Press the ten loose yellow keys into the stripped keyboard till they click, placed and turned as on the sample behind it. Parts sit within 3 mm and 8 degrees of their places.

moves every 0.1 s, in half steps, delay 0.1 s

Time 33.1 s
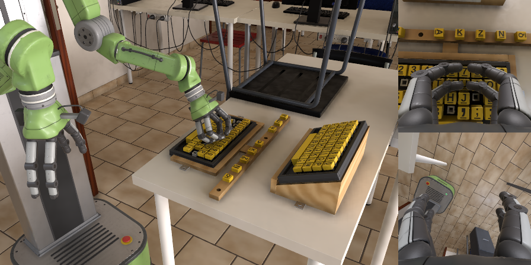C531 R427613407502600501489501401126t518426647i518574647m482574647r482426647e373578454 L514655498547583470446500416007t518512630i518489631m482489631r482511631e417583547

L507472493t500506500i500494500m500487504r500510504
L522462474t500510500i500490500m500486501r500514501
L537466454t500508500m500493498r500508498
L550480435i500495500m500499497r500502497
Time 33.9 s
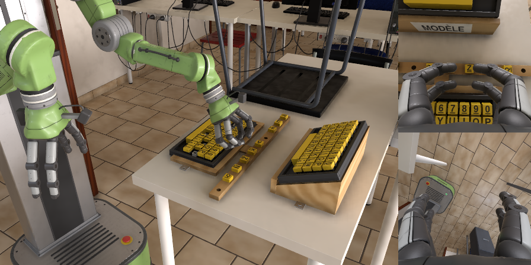C531 R428613407502600501489501401126t518426647i518574647m482574647r482426647e373578455 L532650477548583470447500415026t518521630i518479631m482479631r482521631e436580536

L521518476
L507512491
hold
L498500500
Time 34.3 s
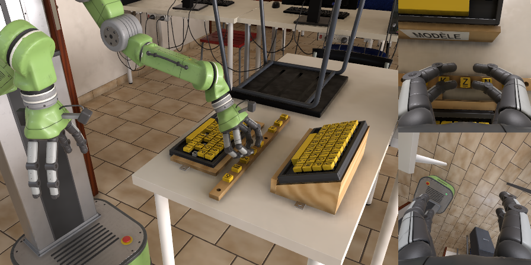C531 R428613407502600500489501401126t518426647i518574647m482574647r482426647e373578455 L534653475548583470447500415026t518521630i518479631m482479631r482521631e441579533

L498500500
hold
hold
hold
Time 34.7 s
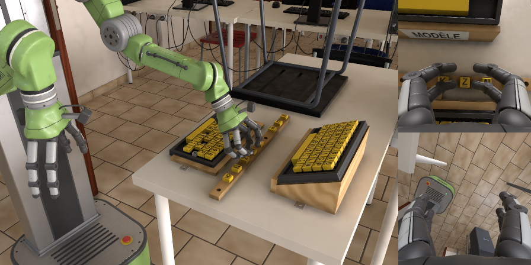C531 R428613407502600501489501401126t518426647i518574647m482574647r482426647e373578455 L534653474548583470447500415026t518521630i518479631m482479631r482521631e441579533

L498508500
L498516500500502498500
L498516500
L498510500t500498500i500503500m500503500r500497500
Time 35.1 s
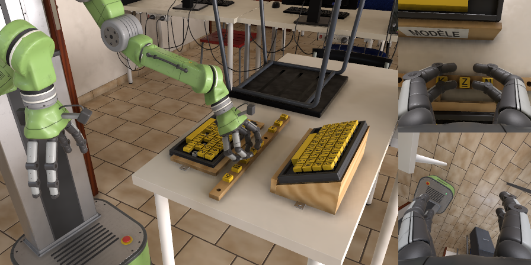C531 R428613407502600501489501401126t518426647i518574647m482574647r482426647e373578455 L534656474548582470446500416026t518521630i518479631m482479631r482521631e441579532

L498508500t500492500i500505500m500508500r500492500
Lt500490500i500505500m500505500r500493500
Lt500497500i500505500m500505500
L498498502t500499500i500505500m500501500r500499500
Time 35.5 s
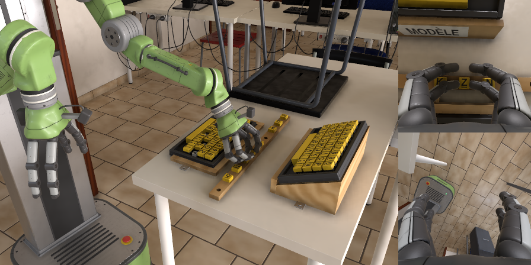C531 R428613407502600501489501401126t518426647i518574647m482574647r482426647e373578455 L534657474548582470446500416012t518513630i518485631m482484631r482516631e441579532

Lt500499500i500505500r500500499
hold
Lt500501499i500502499m500504498r500496498
Lt500499498i500504497m500508496r500492497
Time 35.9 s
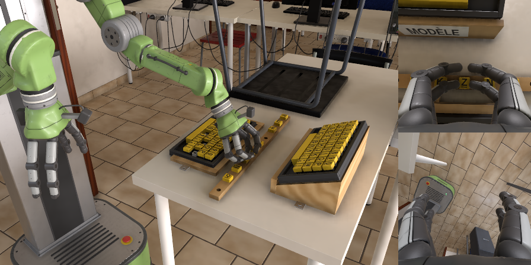C531 R428613407502600501489501401126t518426647i518574647m482574647r482426647e373578455 L534657474548582470446500416008t518513630i518489630m482484631r482516631e441579532

L498494500t500496497i500508494m500512494r500488494
L498486500t500495497i500509495m500514493r500486493
L498478500
L499472504i500503499
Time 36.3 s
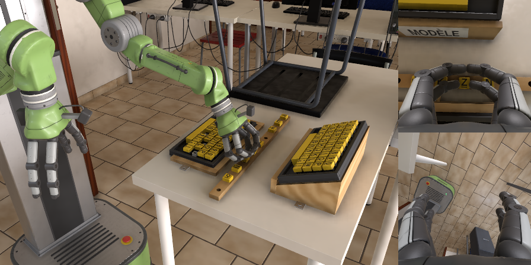C531 R428613407502600501489501401126t518426647i518574647m482574647r482426647e373578455 L533655474548582470446500416000t518509627i518496626m482484631r482516631e441579533

L500466522t500502501i500497502m500508496r500491496
L497464543t500505502i500493503m500504498r500495498
L495468572t500504502
L494476592t500499500i500499500m500509496r500491496
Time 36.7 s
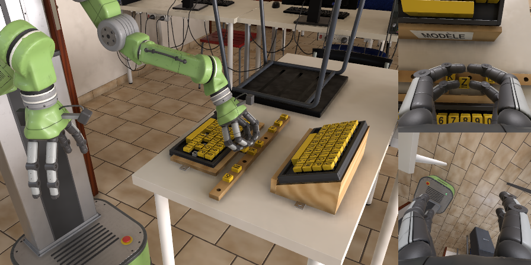C531 R428613407502600501489501401126t518426647i518574647m482574647r482426647e373578455 L533647485548582469446500416007t518513629i518490628m482484631r482516631e436580537

L496484602t500495498i500507497m500513493r500487493
L496488604t500495497i500508496m500514492r500486492
L496494604500500500500
L496500602
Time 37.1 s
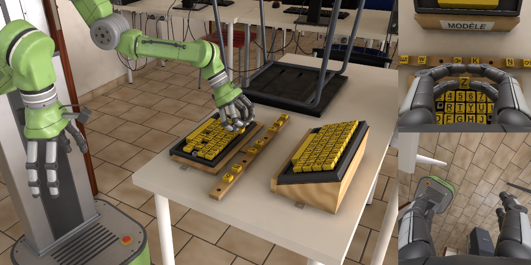C531 R428613407502600501489501401126t518426647i518574647m482574647r482426647e373578454 L532645504548582469446500416000t518509627i518496626m482484631r482516631e429581544

L495506598t500502502i500497502m500508496r500492496
L496512592t500505503i500493504m500504498r500496498
L495520572i500494503
L495524547t500500499i500500499m500509496r500491496
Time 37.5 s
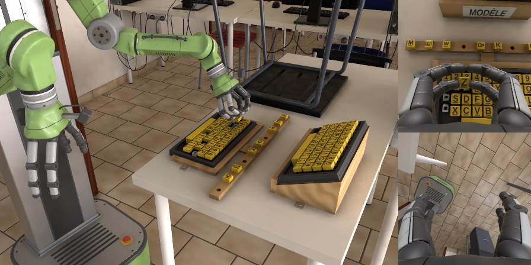C531 R428613407502600501489501401126t518426647i518574647m482574647r482426647e373578454 L531648522548582469445500416006t518513630i518491629m482484631r482516631e426582546

L498518525t500495497i500507496m500513493r500487493
L500508510t500494497i500508495m500514492r500486492
Li500505497
L498500500t500499499i500502499
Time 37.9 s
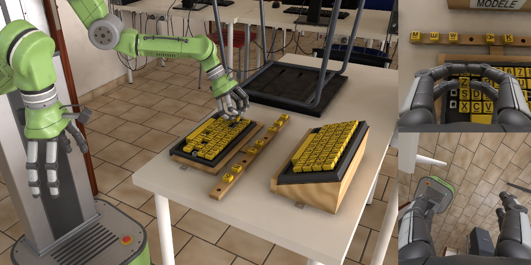C531 R428613407502600501489501401126t518426647i518574647m482574647r482426647e373578454 L531651525548582469446500416000t518509627i518496626m482484631r482516631e426582547

Lt500503502i500497502m500508496r500492496
Lt500505503i500494504m500504498r500496498
Lt500504502i500494503
L498504498t500497498i500504498m500513493r500487493
L496508499t500489492i500516489m500523485r500477485
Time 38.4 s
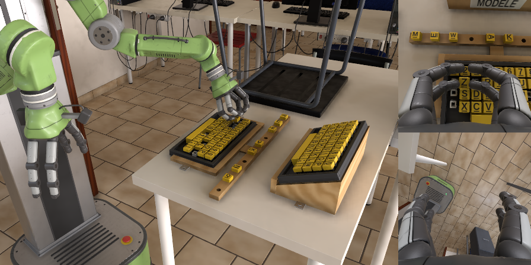C531 R428613407502600501489501401126t518426647i518574647m482574647r482426647e373578454 L531651525548582469446500416006t518513629i518491629m482484631r482516631e426582547

L496510499t500484489i500522483m500529478r500471478
L498510500t500488493i500517487m500530478
L498508500t500493496i500512491m500526482r500475483
L498506500t500497498i500507495m500521487r500480488
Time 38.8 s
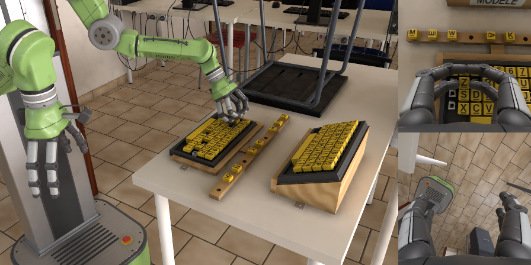C531 R428613407502600501489501401126t518426647i518574647m482574647r482426647e373578454 L531653525548582469446500416000t518507626i518496626m482483631r482516631e426582547

L498512500t500501500i500501498m500515492r500485492
L500516498t500505502i500495502m500509496r500492496
L498520498t500507503i500491503m500505498r500496498
L498522498t500506503
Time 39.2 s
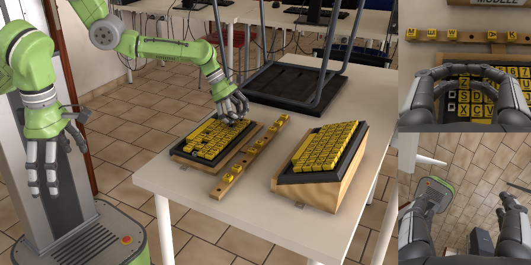C531 R427613407502600501489501401126t518426647i518574647m482574647r482426647e373578454 L531654525548582469446500416001t518511627i518494626m482483631r482516630e427582547

L496514501t500505502i500493503m500502499r500498499
L494506501498500502500t500506501i500492502m500499500r500502500
L494500501t500507501i500490502m500496501r500505501
L494496501m500496501
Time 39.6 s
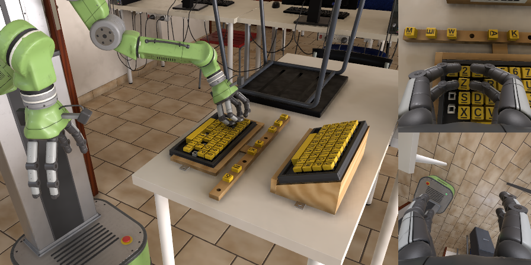C531 R428613407502600501489501401126t518426647i518574647m482574647r482426647e373578454 L531655525548582469446500416018t518518630i518484630m482482630r482517630e427582547

Lm500496501r500504501
L496496503t500500501i500499500
L498494502t500499500m500498500
Lm500500499
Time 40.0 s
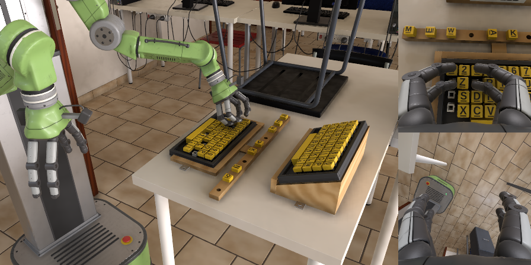C531 R428613407502600501489501401126t518426647i518574647m482574647r482426647e373578454 L531655525547582469446499416028t518522631i518478631m482478631r482521631e427582547

L500490500m500501500
L498486500t500497500i500503500m500503500r500497500
L498482500t500495500i500505500m500505500r500495500
L498484500t500498500i500502500m500502500r500498500
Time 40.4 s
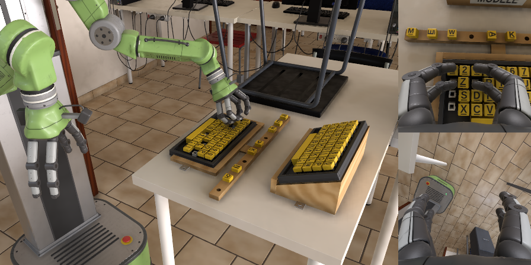C531 R428613407502600501489501401126t518426647i518574647m482574647r482426647e373578454 L531652525548582469446500416022t518519631i518481631m482480631r482519631e426582547

L498490500t500497498i500507497m500507497r500493497
Lt500501500i500502500m500502500r500498500
Lt500499499i500505498m500504498r500495498
Lt500494497i500511495m500511495r500489495
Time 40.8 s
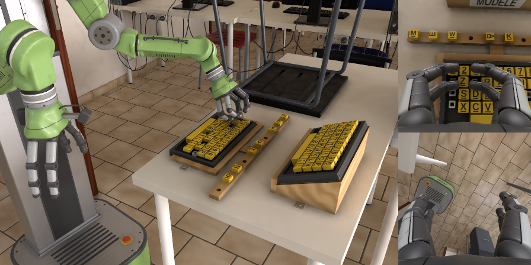C531 R428613407502600501489501401126t518426647i518574647m482574647r482426647e373578454 L531651525547582469446499416017t518517630i518485630m482484630r482515630e426582547

L500498500t500496501i500501501m500502501r500499501
L504498501t500497502i500501503m500501503r500500503
L508500501502500500500t500502502i500498503m500498503r500502503
Lt500498498i500505498m500505498r500495498
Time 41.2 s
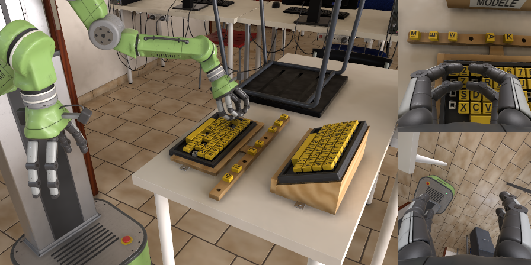C531 R428613407502600501489501401126t518426647i518574647m482574647r482426647e373578454 L532651525548582469446500416009t518513630i518488630m482488630r482512631e427582547

L500502502t500498500i500500501m500501500r500499500
L498504502t500497500i500503499m500502499r500498499
L498506500t500500501i500498501m500498501r500502501
L496510499m500498501r500502501
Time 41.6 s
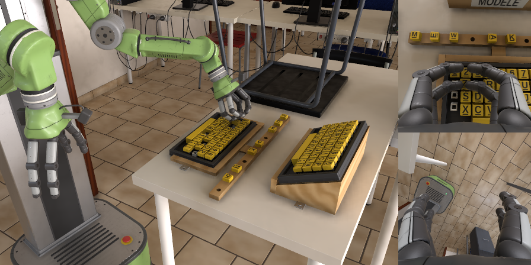C531 R428613407502600501489501401126t518426647i518574647m482574647r482426647e373578454 L532652525547583470446500416004t518511630i518491630m482490629r482509630e428582547

L494514499
L494516499
L492520499
L491522497
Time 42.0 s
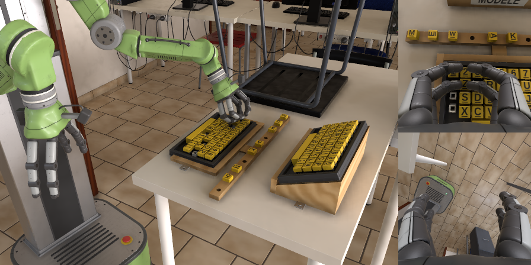C531 R427613407502600501489501401126t518426647i518574647m482574647r482426647e373578454 L532654525548582470446501416007t518512630i518489630m482489629r482511629e428582547

L489522498m500500502r500501502
hold
Lr500502503
Lm500499503r500503503
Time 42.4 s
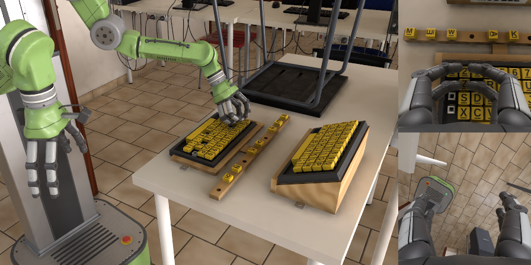C531 R428613407502600501489501401126t518426647i518574647m482574647r482426647e373578454 L532655525548583470446501416007t518512630i518489630m482489629r482510629e428582547

hold
L494512499m500499503r500504503
L496496501m500499504r500504504
L500478502t500503500i500496500m500495504r500508504
L522466497t500508500i500490500m500489502r500514502
L545460489t500508500m500490499r500509499
